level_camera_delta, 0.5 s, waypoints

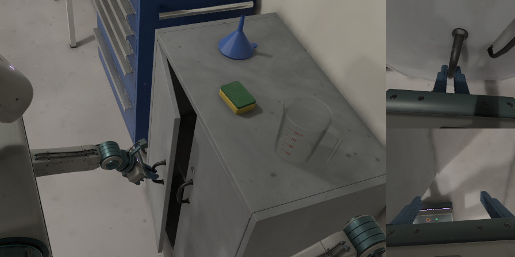R 435 1017 471, 0 100 0, 36 0 -93, 110. L 15 1300 950, 66 71 24, 34 0 -94, 11. Camera 1853, 8 74 67, 99 -11 0

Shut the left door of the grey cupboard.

R500500501 L554501511500489499489
